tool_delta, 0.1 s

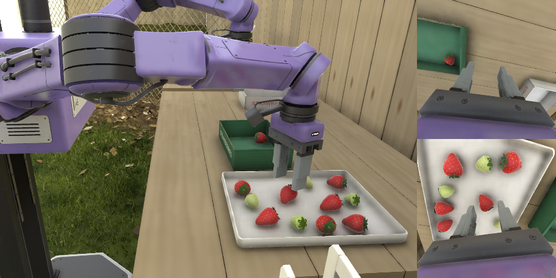R 167 309 570, 0 100 0, -46 1 89, 45. L 93 222 984, 0 100 0, -13 0 99, 50. Camera 364, 1 38 93, 100 -3 0

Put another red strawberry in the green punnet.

R503500527499501500497 L500500500
